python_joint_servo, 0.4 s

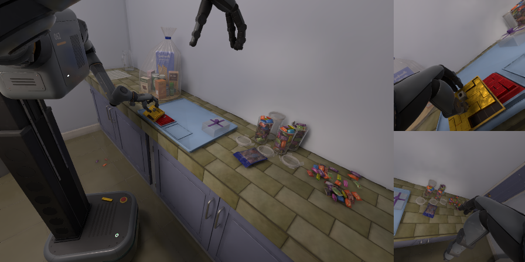R joints 81 78 -44 97 -98 88 -143, 566 -205 1292, 1 0 -100, 100 0 1, 96, tips 17 -11 123, 29 104 124, 6 105 125, -18 105 121. L joints -24 69 -46 119 -48 -68 125, 367 355 829, 39 22 -89, -77 -46 -45, 35, tips 17 -21 123, 26 -72 124, 6 -73 124, -13 -40 66. Torso joints 716. Base. Camera 423 -712 1345, 19 82 -54, 98 -17 8
right.servo_j([1.410, 1.370, -0.772, 1.690, -1.717, 1.533, -2.499])
right.gripper.move(0.096)
right.move_thumb(0.017, -0.011, 0.123)
right.move_index(0.029, 0.104, 0.124)
right.move_middle(0.006, 0.105, 0.125)
right.move_ring(-0.018, 0.105, 0.121)
left.servo_j([-0.412, 1.208, -0.799, 2.079, -0.831, -1.186, 2.178])
left.gripper.move(0.035)
left.move_thumb(0.017, -0.021, 0.123)
left.move_index(0.026, -0.072, 0.124)
left.move_middle(0.006, -0.073, 0.124)
left.move_ring(-0.013, -0.040, 0.066)
torso.move(0.716)
base.move(0.000, 0.000, 0.000)

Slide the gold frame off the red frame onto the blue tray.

right.move_middle(0.006, 0.104, 0.125)
left.servo_j([-0.406, 1.202, -0.800, 2.067, -0.832, -1.180, 2.179])
left.move_thumb(0.017, -0.022, 0.123)
left.move_index(0.026, -0.073, 0.124)
left.move_middle(0.006, -0.072, 0.124)
left.move_ring(-0.013, -0.040, 0.067)
